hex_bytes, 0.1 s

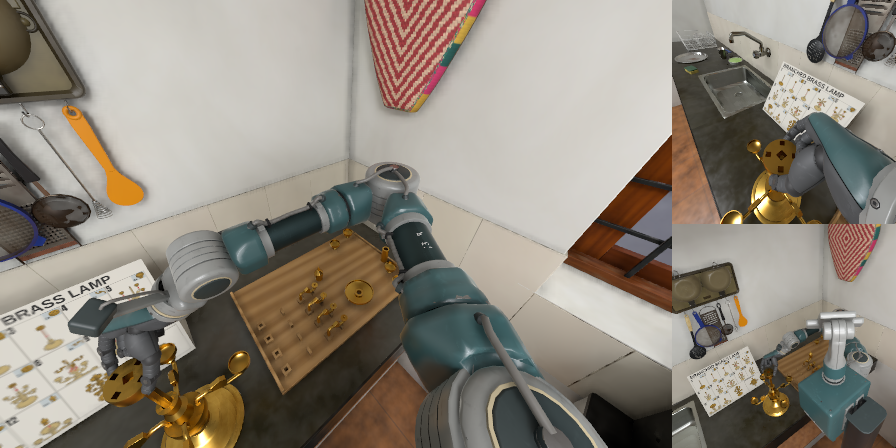R -307 383 121, -16 86 -49, -95 1 31, 35, tips 12 12 124, 14 81 125, 6 45 63, -10 43 56, -22 42 51. Base. Head -40 38. Camera 701, 0 62 79, 100 0 0

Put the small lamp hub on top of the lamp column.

7EB80281B800800800C96800800800800800800800800800800800800800800800800800800800800
